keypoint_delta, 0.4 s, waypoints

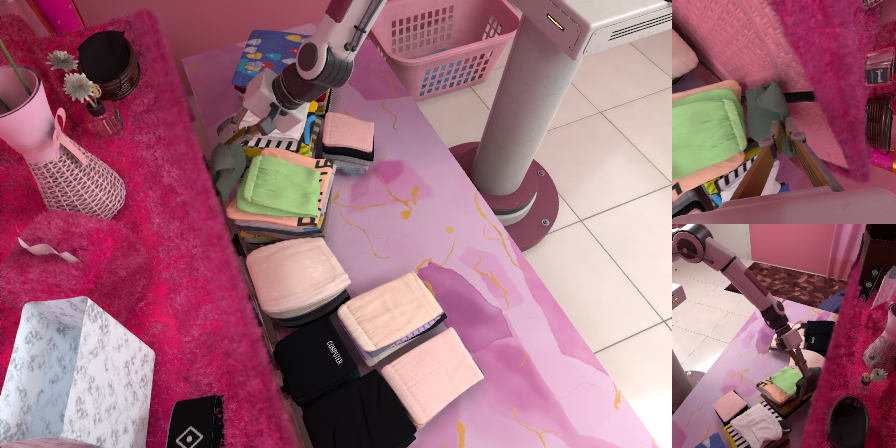R -239 686 637, -73 68 6, -68 -73 6, 7. Camera 1019, -3 85 53, 100 4 0

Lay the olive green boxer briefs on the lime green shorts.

R564524495519514500521525499
